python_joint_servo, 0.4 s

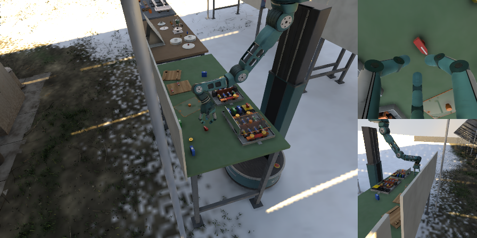R joints 11 30 59 31 -113 54, 501 -26 918, 2 -1 -100, 52 -86 2, 30, tips 0 -24 153, 21 12 152, -20 12 152. Torso joints 834. Base. Camera 1022 815 1890, -26 -68 -69, -89 44 -9
arm.servo_j([0.186, 0.518, 1.034, 0.544, -1.977, 0.946])
arm.gripper.move(0.030)
arm.move_thumb(0.000, -0.024, 0.153)
arm.move_index(0.021, 0.012, 0.152)
arm.move_middle(-0.020, 0.012, 0.152)
torso.move(0.834)
base.move(0.000, 0.000, 0.000)

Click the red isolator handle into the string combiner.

arm.servo_j([0.137, 0.638, 0.756, 0.491, -1.892, 0.808])
arm.gripper.move(0.031)
arm.move_index(0.021, 0.012, 0.153)
arm.move_middle(-0.021, 0.011, 0.152)
